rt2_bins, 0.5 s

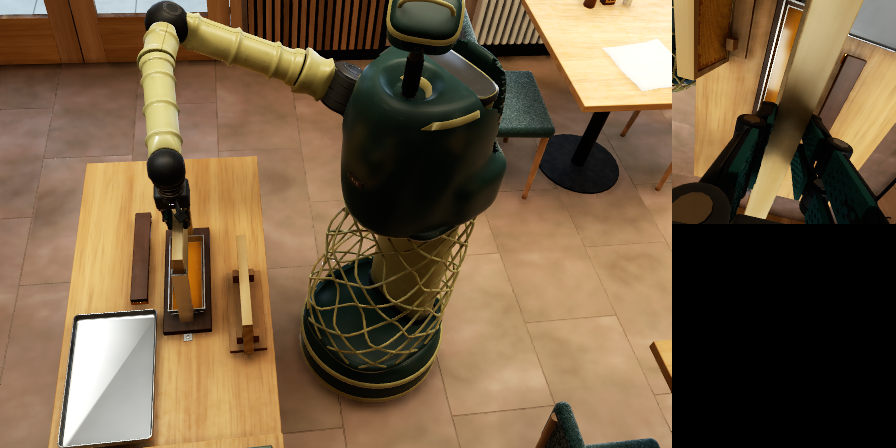R 674 -147 296, -10 -17 -98, 86 -50 0, 25. Base. Camera 1121 913 1622, -44 -47 -77, -78 62 7

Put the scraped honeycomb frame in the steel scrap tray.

0 137 133 213 124 122 128 254 128 128 128
